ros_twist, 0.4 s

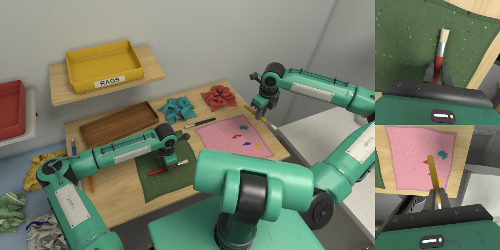R 472 -406 182, 1 0 -100, 26 -97 0, 14. L 489 2 17, 0 0 -100, -100 0 0, 19. Base. Camera -68 157 921, 61 -27 -74, -39 -92 1

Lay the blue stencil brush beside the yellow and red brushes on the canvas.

right_twist: {linear: {x: 0.000, y: 0.000, z: 0.000}, angular: {x: 0.00, y: 0.00, z: 0.00}}
right_gripper: {position: 0.000}
left_twist: {linear: {x: 0.001, y: 0.004, z: 0.034}, angular: {x: 0.01, y: 0.01, z: 0.00}}
left_gripper: {position: 0.031}
cmd_vel: {linear: {x: 0.000, y: 0.000}, angular: {z: 0.000}}
